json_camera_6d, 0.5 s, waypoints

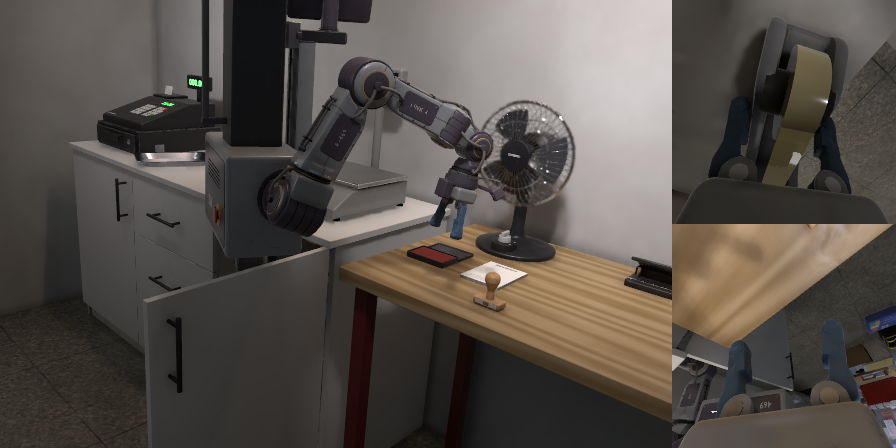R 230 7 1243, -28 94 21, 34 30 -89, 72. L -209 281 1894, 10 97 22, -42 24 -88, 65. Base. Camera 866, 6 -95 -29
{"right": {"position": [0.230, 0.007, 1.243], "rotation": [0.899, 0.174, 0.402, 0.340, 0.299, -0.892], "gripper": 0.072}, "left": {"position": [-0.209, 0.281, 1.894], "rotation": [0.903, 0.007, -0.430, -0.419, 0.237, -0.876], "gripper": 0.065}, "base": [0.000, 0.000, 0.000]}

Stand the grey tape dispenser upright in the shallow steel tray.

{"right": {"position": [0.230, 0.007, 1.243], "rotation": [0.899, 0.174, 0.402, 0.340, 0.299, -0.891], "gripper": 0.072}, "left": {"position": [-0.217, 0.262, 1.886], "rotation": [0.908, 0.004, -0.419, -0.407, 0.241, -0.881], "gripper": 0.055}, "base": [0.000, 0.000, 0.000]}
